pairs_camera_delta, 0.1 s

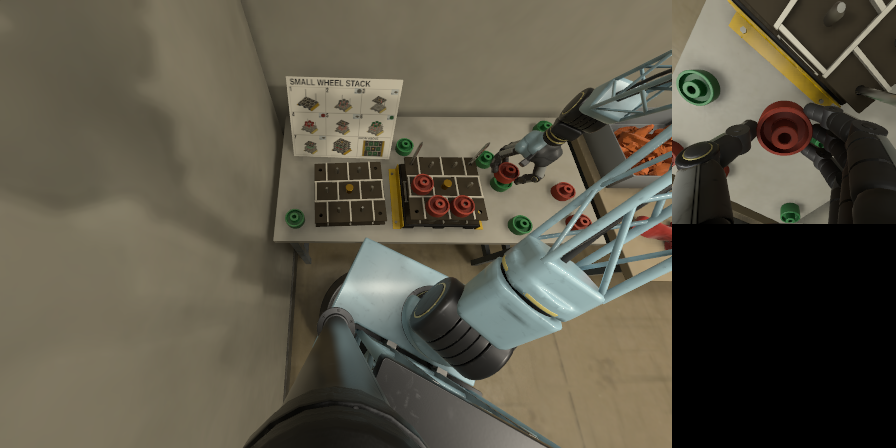R 632 -194 834, 0 32 95, -60 -76 26, 68, tips 0 -46 176, 30 34 177, 0 46 178, -30 35 178. Base. Camera 867, 0 -33 -95

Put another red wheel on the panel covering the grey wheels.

position x=-39 y=+26 z=-29 rotation rx=-0.5 ry=-0.3 rz=+0.6 grip=-15 thumb thumb_x=+0 thumb_y=+23 thumb_z=-5 index index_x=+0 index_y=-9 index_z=-2 middle middle_x=+0 middle_y=-19 middle_z=-3 ring ring_x=+0 ring_y=-11 ring_z=-2 | base forward=+0 left=+0 turn_left=+0.0
